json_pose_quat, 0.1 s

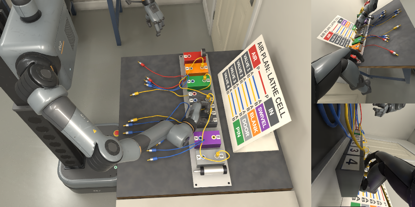R 668 -106 61, 88 22 -41, -9 94 31, 13, tips 17 26 107, 26 68 109, 6 44 75, -13 40 66. L 439 354 124, 1 1 -100, -57 82 0, 39, tips 17 -8 116, 27 -84 117, 6 -44 75, -13 -40 66. Base. Camera 451 -737 1137, -2 54 -84, 100 -4 -5
{"right": {"position": [0.668, -0.106, 0.061], "rotation": [0.519, 0.043, 0.839, 0.161], "gripper": 0.013, "thumb": [0.017, 0.026, 0.107], "index": [0.026, 0.068, 0.109], "middle": [0.006, 0.044, 0.075], "ring": [-0.013, 0.040, 0.066]}, "left": {"position": [0.439, 0.354, 0.124], "rotation": [0.005, -0.297, 0.955, 0.004], "gripper": 0.039, "thumb": [0.017, -0.008, 0.116], "index": [0.027, -0.084, 0.117], "middle": [0.006, -0.044, 0.075], "ring": [-0.013, -0.040, 0.066]}, "base": [0.000, 0.000, 0.000]}

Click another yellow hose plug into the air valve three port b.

{"right": {"position": [0.668, -0.107, 0.065], "rotation": [0.519, 0.044, 0.840, 0.153], "gripper": 0.014, "thumb": [0.017, 0.025, 0.107], "index": [0.026, 0.067, 0.109], "middle": [0.006, 0.043, 0.074]}, "left": {"position": [0.440, 0.354, 0.124], "gripper": 0.040, "index": [0.027, -0.085, 0.117]}, "base": [0.000, 0.000, -0.001]}
